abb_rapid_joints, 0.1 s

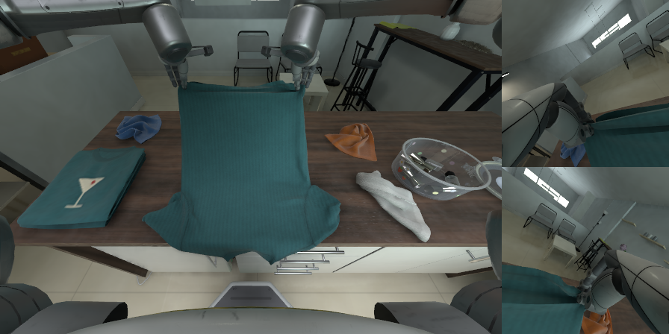R joints 112 52 -94 91 -118 80 -89, 734 -167 1129, 27 -14 -95, 85 -43 31, 0, tips 16 37 134, 25 50 134, 7 53 136, -11 52 132. L joints 103 61 -86 92 -123 80 -97, 743 239 1129, 27 15 -95, -85 -43 -31, 0, tips 17 -38 133, 25 -50 134, 7 -51 135, -11 -51 132. Torso joints 681. Base. Head 0 49. Camera 135 0 1377, 66 0 -75, 0 -100 0
T_ROB_R: MoveAbsJ [111.5,52.2,-94.3,90.5,-118.4,80.5,-88.8], vmax, fine, tool0;
T_ROB_R: g_MoveTo 0.0;
T_ROB_R: Set_thumb [16.3,36.9,133.8];
T_ROB_R: Set_index [25.0,50.3,134.4];
T_ROB_R: Set_middle [6.5,53.3,136.2];
T_ROB_R: Set_ring [-11.1,52.0,131.7];
T_ROB_L: MoveAbsJ [103.4,60.7,-85.6,91.9,-123.4,80.5,-96.9], vmax, fine, tool0;
T_ROB_L: g_MoveTo 0.0;
T_ROB_L: Set_thumb [16.6,-38.0,133.1];
T_ROB_L: Set_index [24.6,-49.7,134.2];
T_ROB_L: Set_middle [6.5,-50.8,134.9];
T_ROB_L: Set_ring [-11.1,-50.9,131.5];
Set_torso [680.9];
Set_base [0.0,0.0,0.0];
Set_head [0.0,48.7];

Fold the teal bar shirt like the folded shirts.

T_ROB_R: MoveAbsJ [108.8,50.5,-95.5,88.4,-121.6,76.6,-88.0], vmax, fine, tool0;
T_ROB_R: Set_thumb [21.3,77.4,113.7];
T_ROB_R: Set_index [17.7,29.1,123.4];
T_ROB_R: Set_middle [5.1,38.9,127.8];
T_ROB_R: Set_ring [-11.1,51.8,131.6];
T_ROB_L: MoveAbsJ [100.5,59.0,-86.3,89.7,-126.5,76.6,-96.1], vmax, fine, tool0;
T_ROB_L: Set_thumb [21.4,-76.3,113.3];
T_ROB_L: Set_index [17.7,-29.7,123.4];
T_ROB_L: Set_middle [4.6,-39.0,128.5];
Set_base [0.0,0.1,0.0];
Set_head [0.1,48.6];
